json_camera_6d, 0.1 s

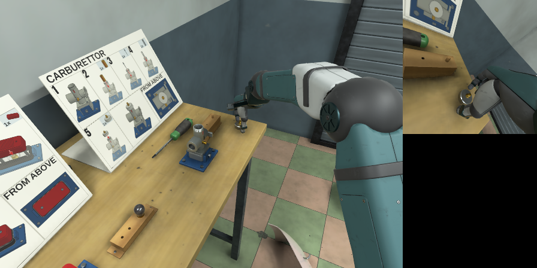R 130 -37 926, 1 77 64, -17 -63 76, 31, tips 15 15 125, 15 78 125, 7 43 74. Base. Camera 549, -1 -80 -60
{"arm": {"position": [0.130, -0.037, 0.926], "rotation": [-0.986, 0.114, -0.124, -0.168, -0.627, 0.761], "gripper": 0.031, "thumb": [0.015, 0.015, 0.125], "index": [0.015, 0.078, 0.125], "middle": [0.007, 0.043, 0.074]}, "base": [0.000, 0.000, 0.000]}

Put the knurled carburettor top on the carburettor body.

{"arm": {"position": [0.130, -0.037, 0.926], "rotation": [-0.986, 0.115, -0.120, -0.166, -0.628, 0.761], "gripper": 0.022, "thumb": [0.015, 0.021, 0.125], "index": [0.015, 0.073, 0.126], "middle": [0.007, 0.043, 0.074]}, "base": [0.000, 0.000, 0.000]}
